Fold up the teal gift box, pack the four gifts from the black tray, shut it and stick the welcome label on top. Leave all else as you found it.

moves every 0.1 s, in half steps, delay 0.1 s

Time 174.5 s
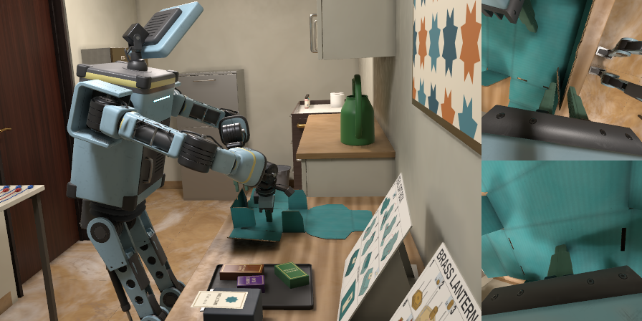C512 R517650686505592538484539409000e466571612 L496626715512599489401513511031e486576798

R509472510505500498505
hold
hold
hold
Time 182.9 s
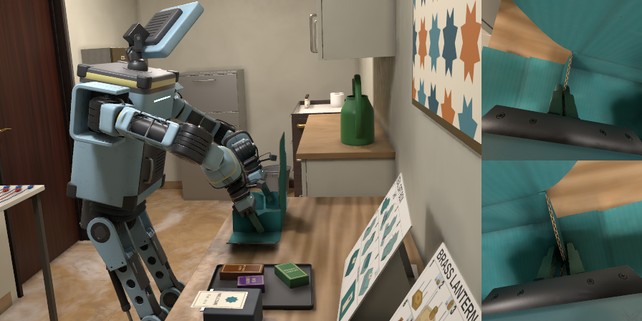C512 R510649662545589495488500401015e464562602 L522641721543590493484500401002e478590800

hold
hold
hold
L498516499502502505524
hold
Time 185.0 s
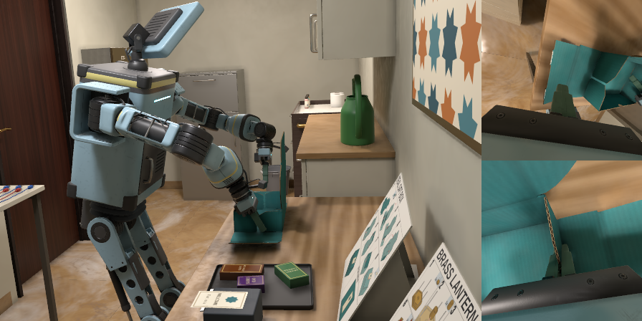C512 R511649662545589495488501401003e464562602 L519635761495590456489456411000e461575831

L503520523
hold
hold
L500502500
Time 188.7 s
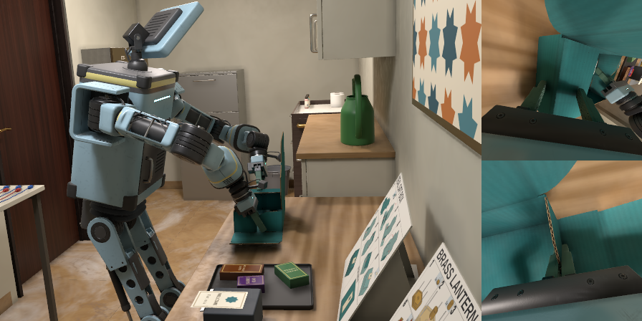C512 R511649662546589495488501401003e463562602 L512633717502583444483445418059e470587814

L500526504532494481493
L500528504531494483500
L501534507531494483493
L504536510533494484500e515506469
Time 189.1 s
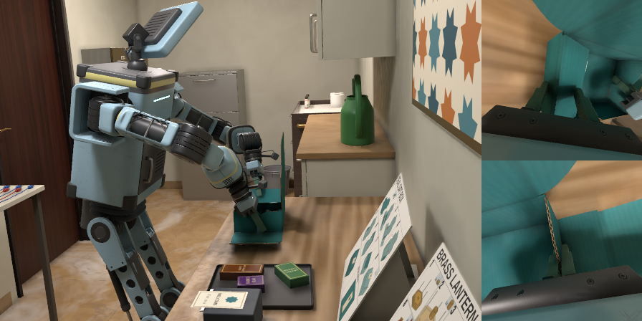C512 R511649662546589495488501401003e463562602 L512636718517592464481468407046e473587809

L504536510531492483490e514508467
L505528513527492483500
L503528514522494483490
L504524521520492484473
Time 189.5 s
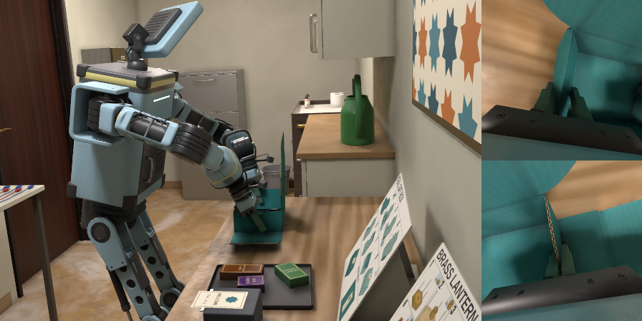C512 R511649662546589495488501401003e463562602 L513642719530594485483489402028e476589803

L503522523517494485500
L504520517512496492500
hold
hold
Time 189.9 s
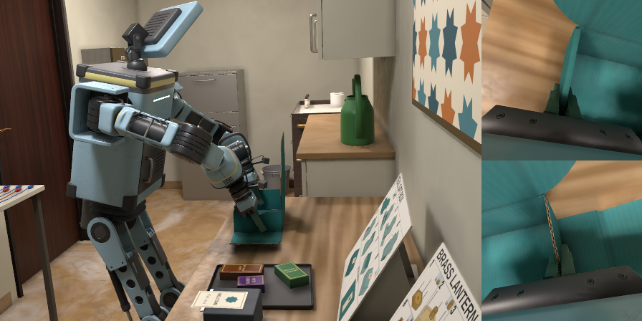C512 R511649662546589495488501401003e463562602 L513644722540592494487499401009e476591801

hold
hold
L503526508
L501534507
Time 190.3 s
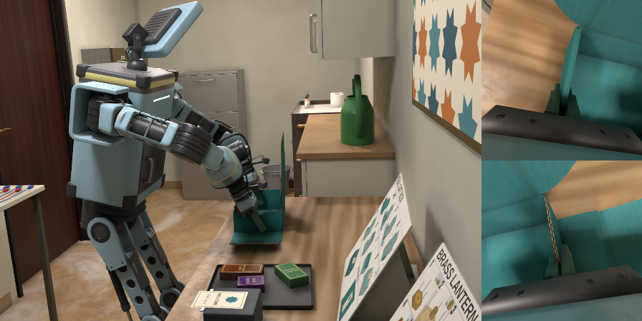C512 R511649662546589495488501401003e463562602 L513644722540592494487499401009e476591801

L501540507
L500542506
L500542506
L500542506
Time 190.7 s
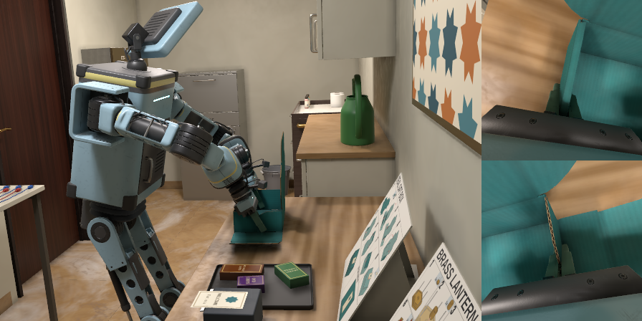C512 R511649662546589495488501401003e463562602 L514647722540591495488500401009e475592800

L500548506
L500550506
L500550506
hold
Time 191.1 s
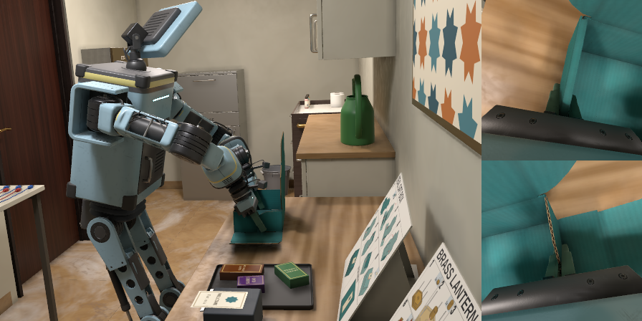C512 R511649662546589495488501401003e463562602 L514648722540592495488500401009e475593800

hold
hold
hold
hold
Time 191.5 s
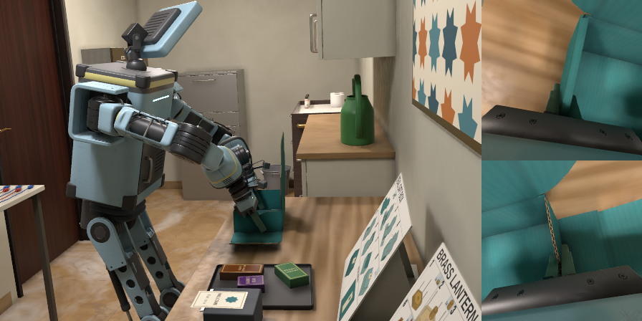C512 R511649662546589495488501401003e463562602 L513648722539592495488500401009e475593800

hold
R504514502 L502528505
R506520500 L502514505
R509522499 L503512503501502498495
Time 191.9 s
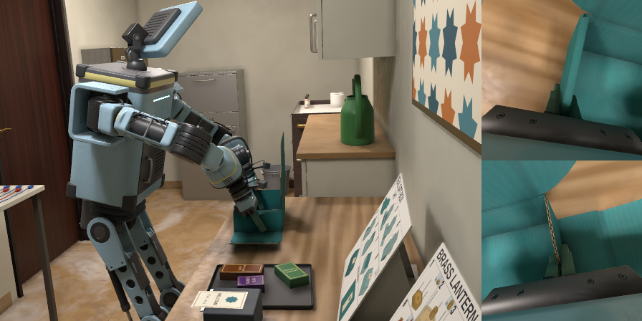C512 R511649662546589495488501401003e463562602 L513648722538592495488500401009e475593800

L503512503502502496495
L503524503502502496495
R507522499 L503536503e495504502
L503542503
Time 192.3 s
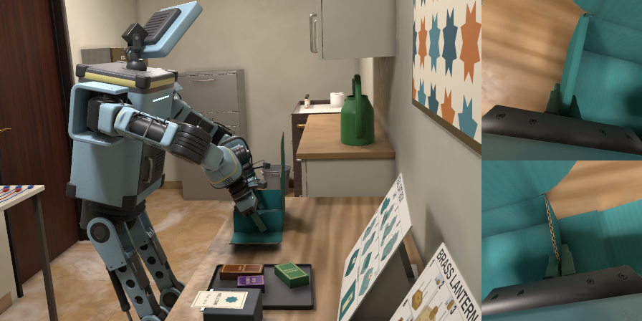C512 R511649662546589495488501401003e463562602 L513648722537593495488500401008e475593799

L502546505
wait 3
L504548506502502496509
hold
hold
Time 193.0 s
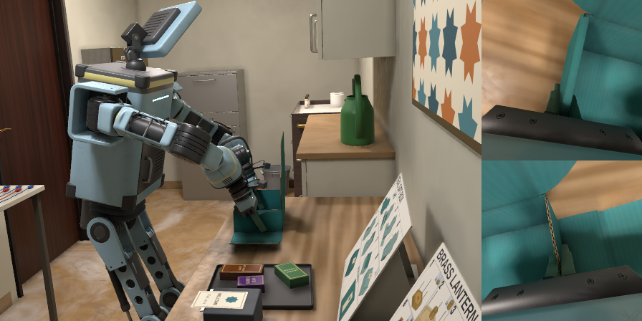C512 R511649662546589495488501401003e463562602 L513648722537593495488500401009e476592799

L505544504
hold
hold
hold
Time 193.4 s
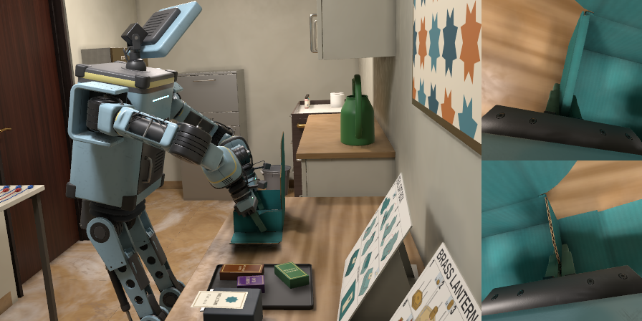C512 R511649662546589495488501401003e463562602 L513649722537593495488500401009e476592799

L505546504500502494509
L506548502
hold
L506550502
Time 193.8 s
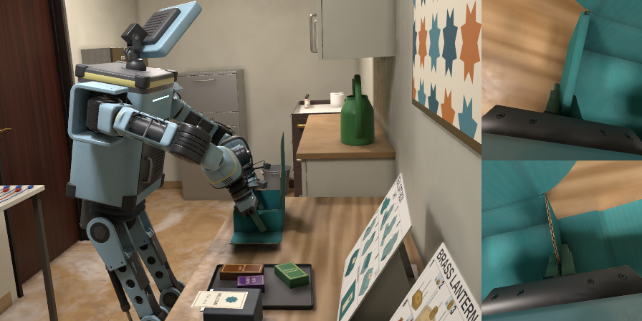C512 R511649662546589495488501401003e463562602 L513649722537593495488500401009e476592799

hold
hold
hold
R504520500496500498508
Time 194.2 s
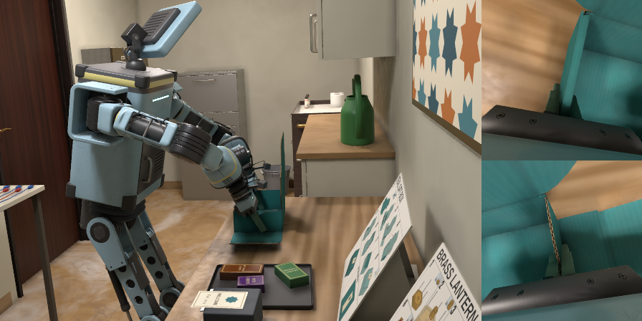C512 R511649662546589495488501401003e463562602 L513649722537593495488499401009e475592799

R502516501
R500516500
hold
hold
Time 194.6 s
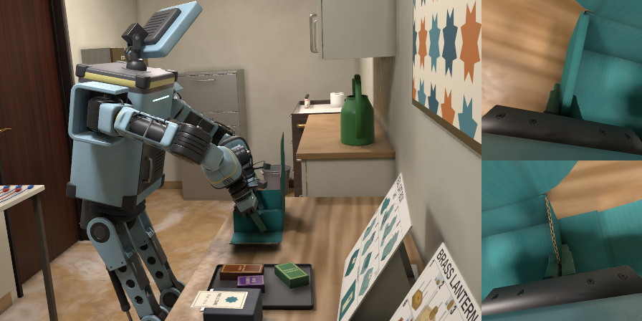C512 R511649662546589495488500401003e463562602 L513649722537593495487499401009e475592799

L505550504502500494510
L502550505502500494504
hold
L504548506500500494497
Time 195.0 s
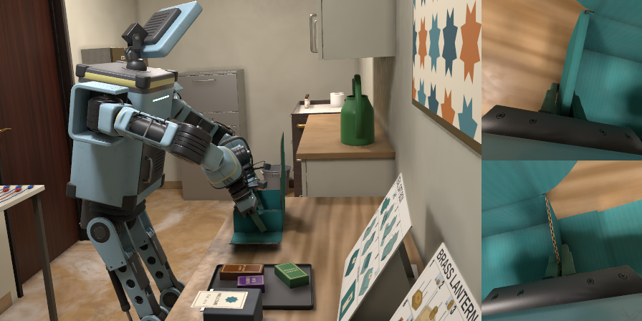C512 R511649662546589495488500401003e463562602 L513649722536593495487499401014e475592800

L504548506
L505548509503498493500
L505548509503498493497
hold
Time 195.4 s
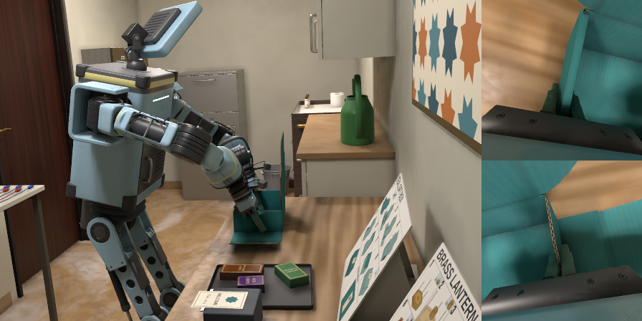C512 R511649662546589495488500401003e463562602 L513649721536593494487498401016e475592800

hold
hold
hold
R504502500500500500500
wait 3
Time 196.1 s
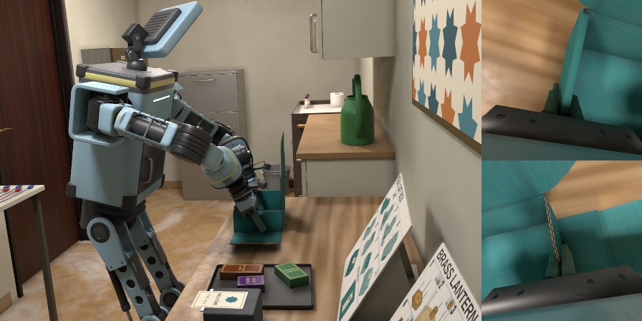C512 R511649662546589495488501401003e463563602 L513649722536593494487499401013e475592800

R504504500500500500523 L506526507503498493486
R504496500498500499500 L507508505
R502460501496500498500 L506504500
R497420501e502448486
R495402496502500501500e495434476
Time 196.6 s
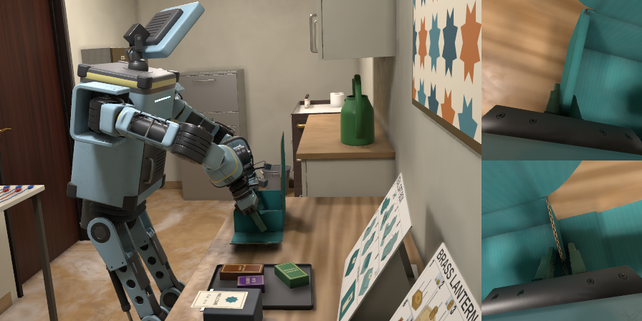C512 R512646662546589494488500401026e464561601 L513649722536593495488500401009e476593799

R493410486506500507500e484438465
R485442463516496520500e464452446
R477476441525494532500
R472500423531494539500
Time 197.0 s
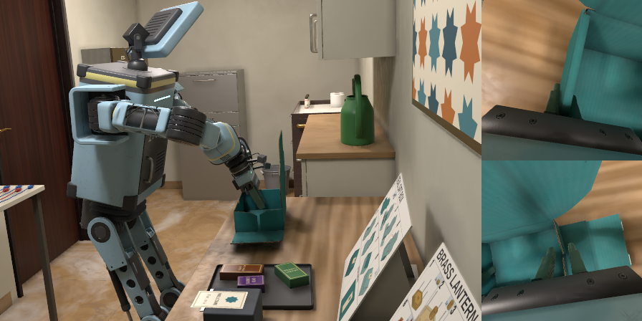C512 R510626658541591499489504401026e460547593 L514648722538592495488500401009e475592800

R470508418536494539474
R470518416537494535500
R473528415535494530500
R477544415530494521500
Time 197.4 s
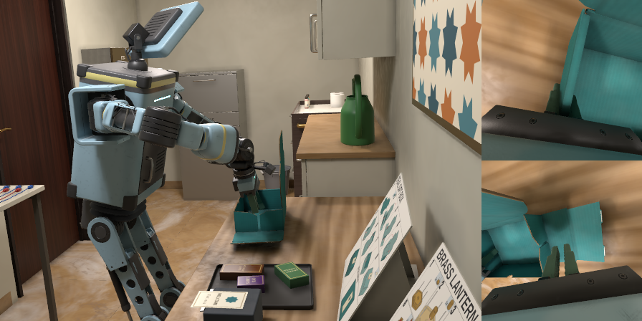C512 R504626641516596524490526404003e444546578 L514648722538592495488500401009e475592800

R479558415527496514500
R482568414524498506500
R486570420522498500500e467542490
R491546450513498499500e482524497
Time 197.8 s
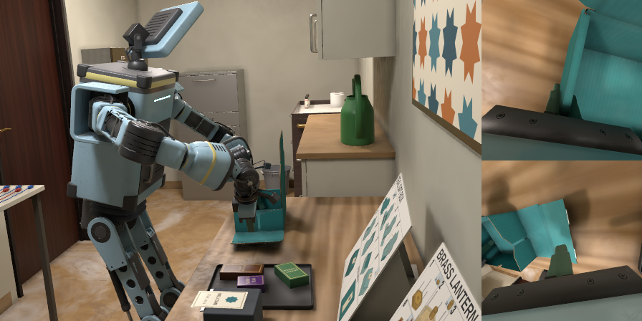C512 R501635625505590542489543410000e434555572 L514648722538592495488500401009e475592800

R496518483
R500504500
hold
hold
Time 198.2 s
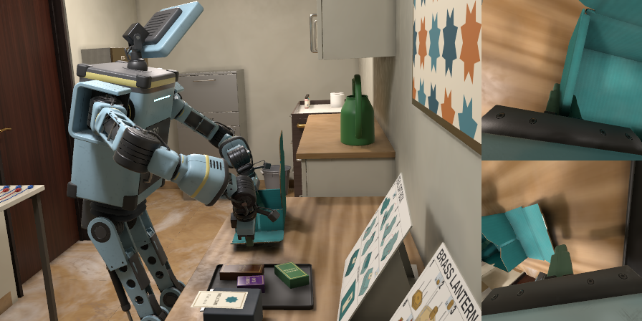C512 R500642616506587550490550414000e431558571 L514648722538592495488500401009e475592799

hold
R499502502
R497502503
hold
hold
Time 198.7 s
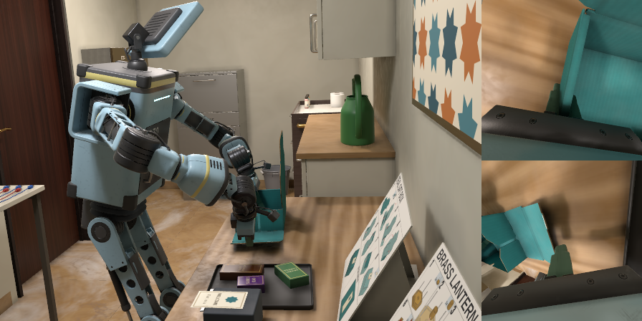C512 R499642616505587549490550414000e431558571 L514649722538592495488500401009e475592799

hold
R509532504507502499500
R518556510512502498500
R514544519509500499500
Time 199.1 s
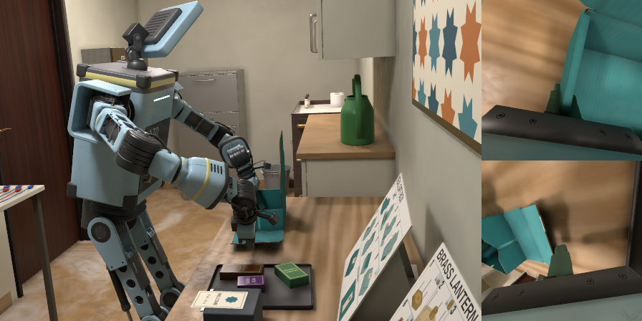C512 R500647617506585552489552416000e432560572 L514648722538592495488500401009e475592799

R511514526505500498500
R505498535
R503496538
R505498544e518496508
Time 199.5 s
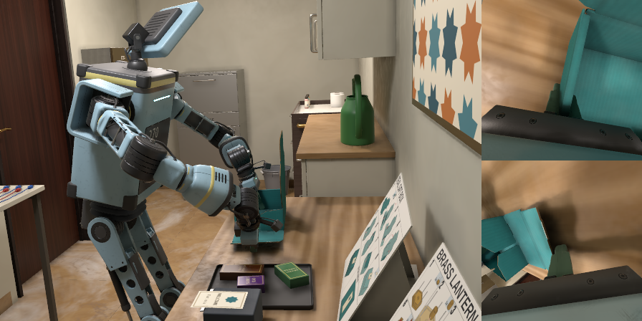C512 R502649623507583555490555417000e435565575 L514648722538592495488500401009e475592799

R507502546502500501500e521498511 L499508502
R505502550
R504500558
R503482560506498500500
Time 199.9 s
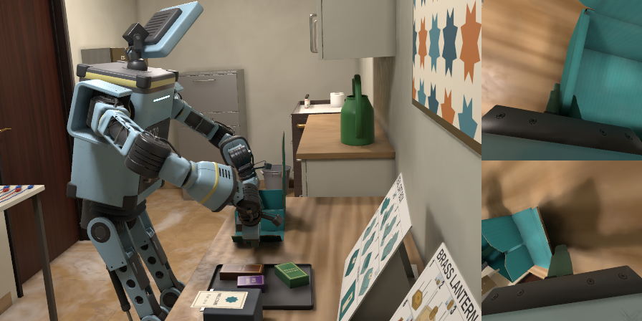C512 R504648630507583556489556418000e437563576 L513649723535593496489500401009e475592800

R507454540510500498500
R508436534514500497500
R506440542519500497500
R507454551522500499500
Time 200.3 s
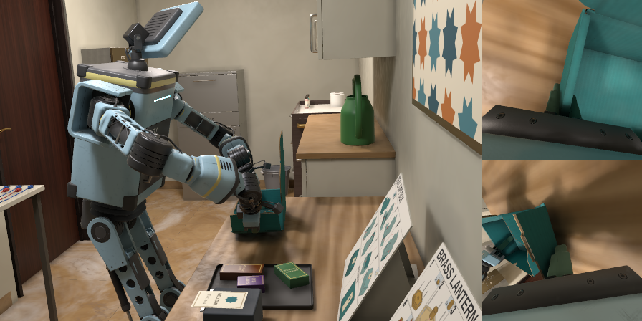C512 R504638640508578562491563423000e438562576 L514649722538593496488500401009e475592800

R506472552522500499518e504510506
R506492552522500499500e508520512
R506504552519500497540e509526515
R504506547507500499531
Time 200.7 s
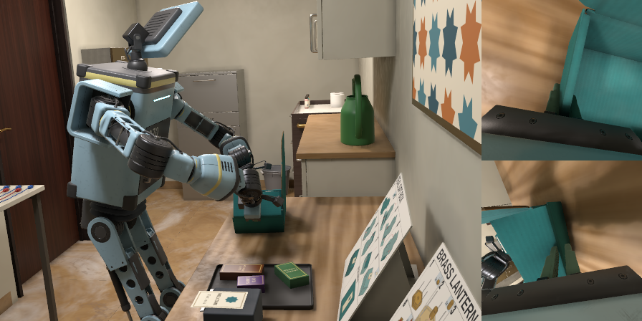C512 R506632650509567574492574434021e439564577 L513649722536593496488500401009e475592799

R505500545496500500532
R505492544484500502500
R508492542475500503500
R508500549474500494500
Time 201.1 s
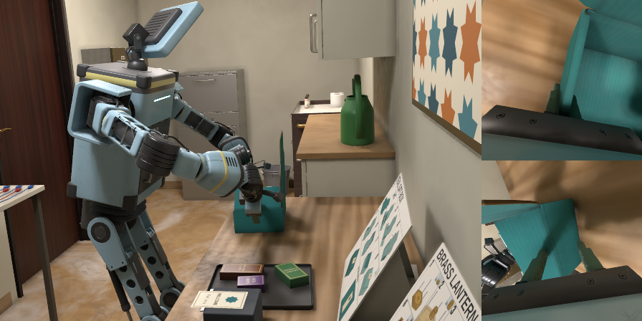C512 R507631659509571570491571430060e443563580 L513649722537593495488500401009e475592800

R504512552474500485500e548456531
R500520535469502485500e549448534
R499522513463502489495e547444537
R500524500463504491500e542452539
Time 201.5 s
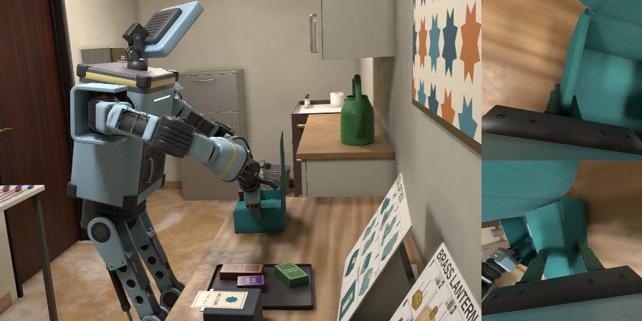C512 R507633668516583554496555417060e453554586 L513649722537593496488500401009e475592800

R502524496465506490490e538464540
R502526496467506490500e533480540
R500530496467506490494e531496539
R501532492465508490500e529506540
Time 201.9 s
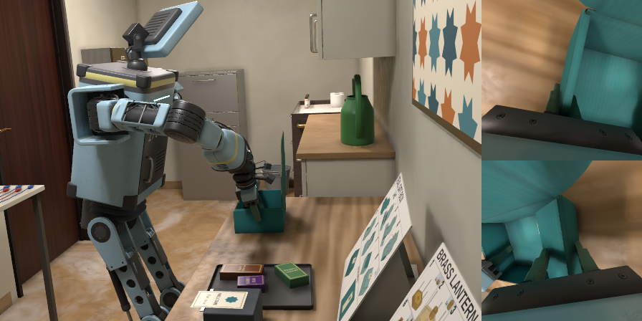C512 R507638667524592530496532405045e461545594 L513649722536593496488500401009e475592799

R502532490467508490489e527512540
R504526486470508489500e520512535
R501524487474508489490e517516531
R501522483479508489474
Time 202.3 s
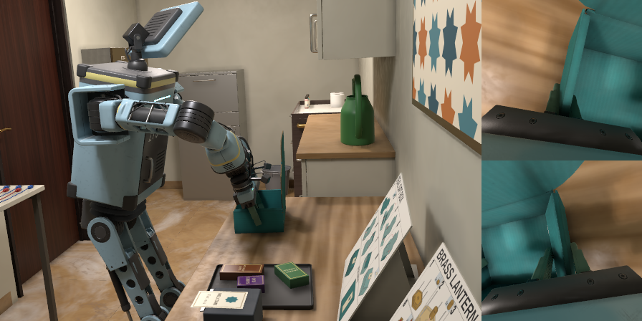C512 R507643665532594509492512401034e466547602 L513649722536593496488500401009e475592799

R499520482483506489500e502528510
R500516489490504493500e499524502
hold
hold
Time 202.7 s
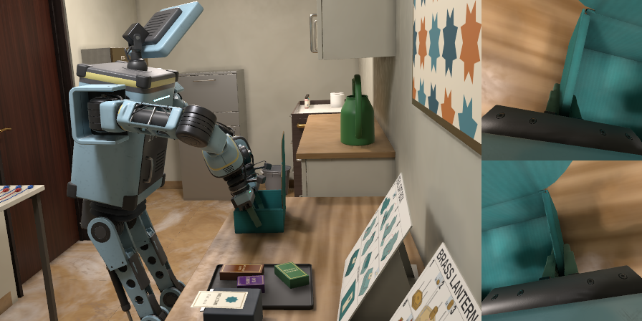C512 R507645663539592496488501401009e467550605 L513649722535593496488500401009e475592799

hold
hold
hold
R500520496497500501496
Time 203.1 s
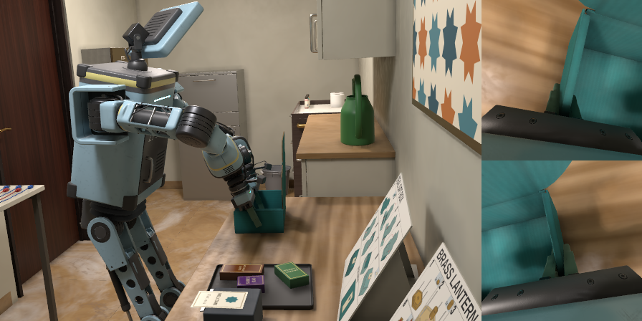C512 R507645662539592496488501401009e467550605 L513649722535594496488500401009e475592799

R499530497
R499538497
R499548497499500502508
R497554497
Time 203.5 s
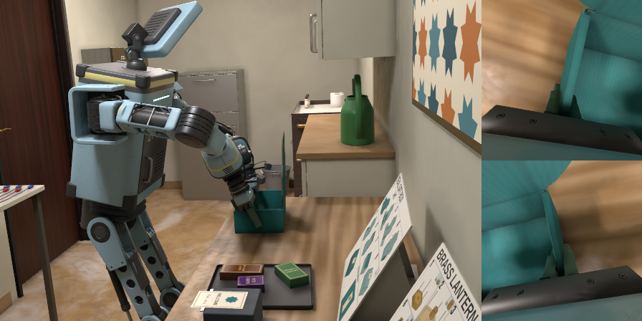C512 R507645662541591496488501401009e467551605 L513649722535594496488500401009e475592799

R504500500500500500500 L504502500500500500500
R506490500501500498508
hold
hold
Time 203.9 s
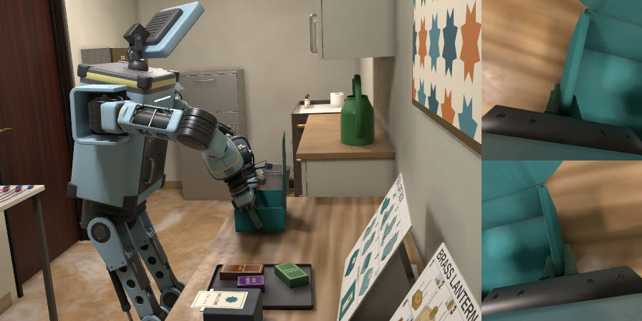C512 R508646662541591495488500401009e467552605 L514649722535593494488498401009e475592800

hold
R499506497503498503500
R500514496502498505500
R498516495502498505500
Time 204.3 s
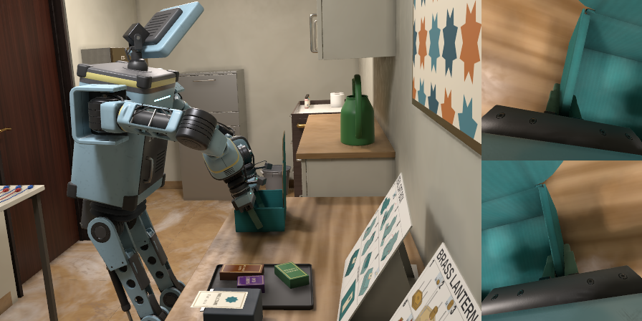C512 R508646662541591496489500401009e467552605 L514649722535594495489499401009e475592800

R497514497 L499502502
R497514497
R497518497
R497520497
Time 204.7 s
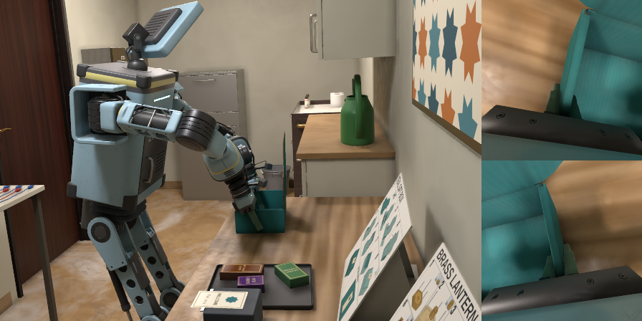C512 R508648662539592497489501401009e467553605 L514649722535594496489500401009e476592799

R497522497
R497524497
R497526497
R497526497e501512507
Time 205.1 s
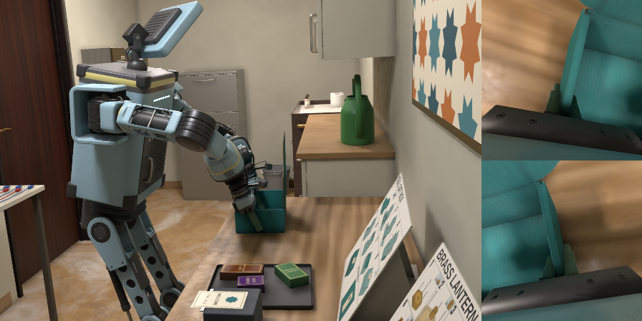C512 R508649662538592497489501401009e467553605 L514649722535594496489500401009e476592799

R499526497498498499510
R500526496499498497504
hold
hold
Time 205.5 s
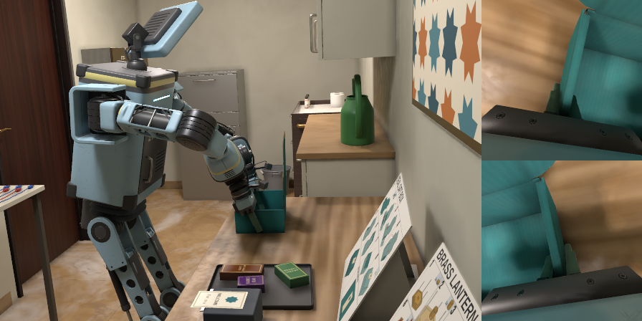C512 R508649663537593498489502401014e467553605 L514649722535594496489500401009e475592799

hold
hold
hold
hold
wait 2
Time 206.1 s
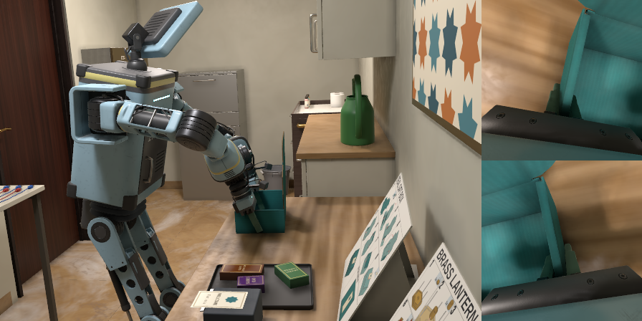C512 R508649663537593498490502401014e467553605 L514649722535594496489500401009e475592799

R500510494 L506500502500500500500
R500500494498500495532 L511500505500498500537
R502500496 L511498505
R502502496
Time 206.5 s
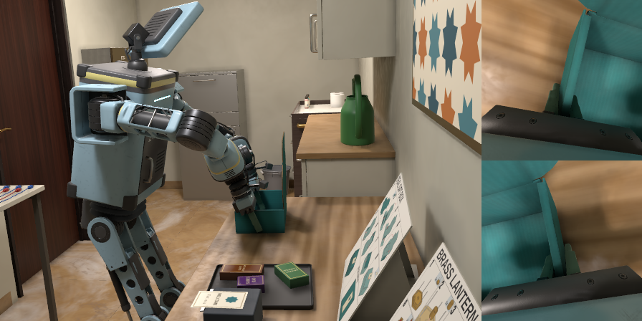C512 R508649662537593497489501401021e467553605 L515649723535594496490500401018e476592799

hold
hold
hold
R499496497 L500494500
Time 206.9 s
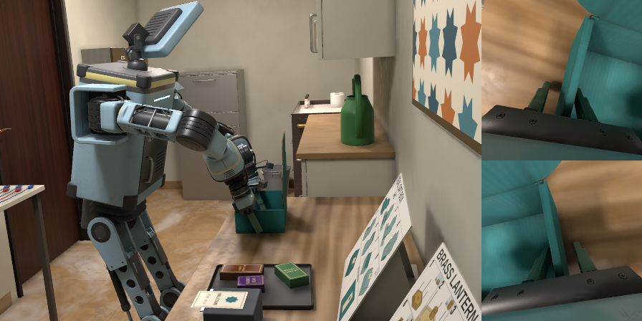C512 R508649662538592497489501401046e467553605 L515648723535594496490500400046e476592799

R494456498 L498450499
R492408499e493434480 L498400499
R491384496e490416478 L498376504500504500500
R489392489500500504500e482422475 L499382513499510502490
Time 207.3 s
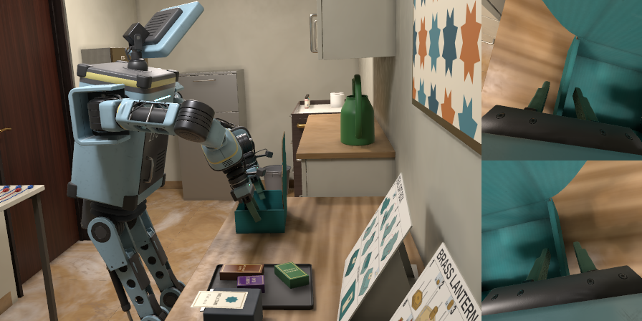C512 R507635662539592497490501401046e466546602 L515634723535594496490500401046e478589800

R488416460501502513500 L508400538495528502500
R487440427501502522500 L517416563490548502500
R481464401502500527500 L521428583488562503500
R479478389502500527536e435478433 L524432586486568503500
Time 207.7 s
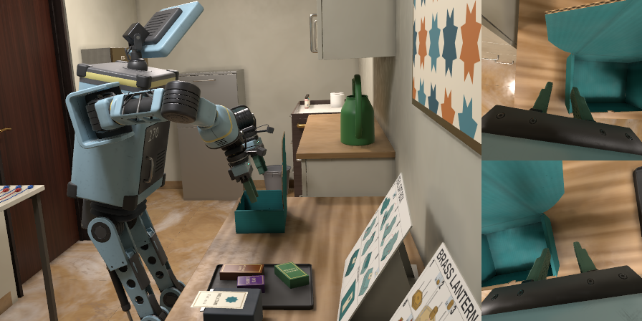C512 R505619653531595498489501401046e459532593 L516615731533594486470496405036e478577812

R478492382503502525500e433490437 L530436573485570500500
R476502381502502520500 L536438554484570497500
R474512382502502516500e424528438 L542442529481570494500
R474514382500502511500 L549442508481570490500
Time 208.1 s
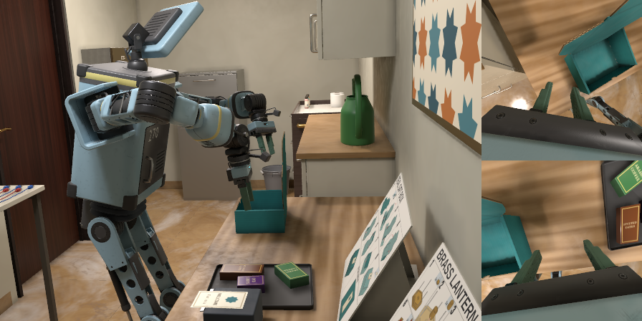C512 R500617626514599500489501401082e444529579 L523600747517590460423487438036e469564830

R472516382500502511500 L554448486479570487500
R472516382500504511500 L557452468478568486500
R473516384501504509500 L558454459477568484500
R471516384501502509500 L556456461478564484500
